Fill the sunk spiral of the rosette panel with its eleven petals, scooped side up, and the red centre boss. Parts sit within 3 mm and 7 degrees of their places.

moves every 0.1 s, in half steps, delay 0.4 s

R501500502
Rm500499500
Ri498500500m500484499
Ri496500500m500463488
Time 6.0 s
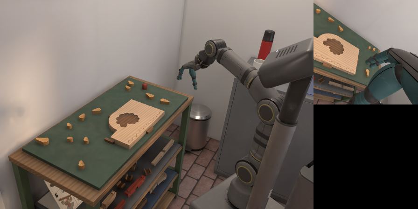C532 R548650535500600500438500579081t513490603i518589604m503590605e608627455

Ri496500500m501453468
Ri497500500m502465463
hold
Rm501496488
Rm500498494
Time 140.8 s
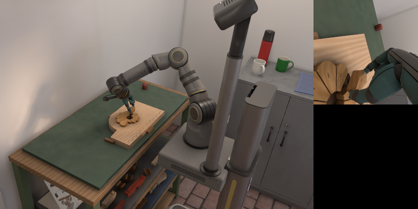C532 R489716581536593492521500598025t513513605i512563606m505537556e540640572

R498510492
R498510489
R499510494
R500510496
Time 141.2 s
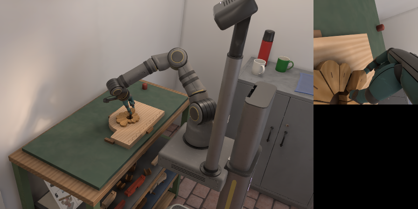C532 R489718581537593493520500598025t513513605i512563606m505537556e539640572

R500512500
R500512500t499505499i501495499m500500501
R501512502
R501510502
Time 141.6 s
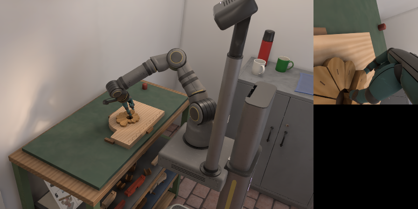C532 R489719579537593493520500598025t513513605i512563606m505537556e538641572

R502508503
hold
R500502504
hold
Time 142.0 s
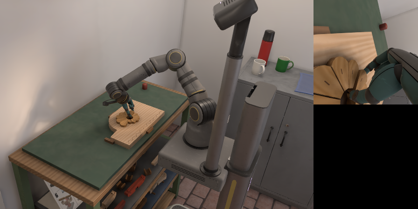C532 R489721579537593493520500598025t512513604i513563605m505537557e538642573

hold
R501500502
hold
hold
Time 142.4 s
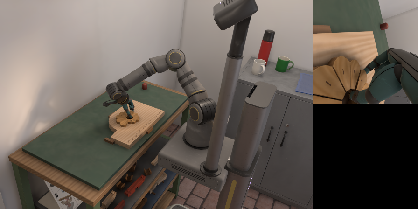C532 R489722580537593493520500598025t512512604i513563605m505537557e537642573

Rt500503500i500498500
R501500502501500502500t500499500i500500501
Ri500501500
R501498502500500500500t500498500i500502500
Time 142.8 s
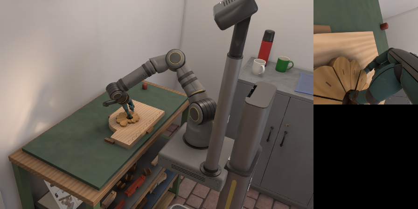C532 R489722580537593493520500598025t512512604i513562605m505537557e537642573

Rt500498500i500503499
R500494500t500497500i500503500
R500482500t500496500i500506500m500500502
R499466503t500498500m500500503
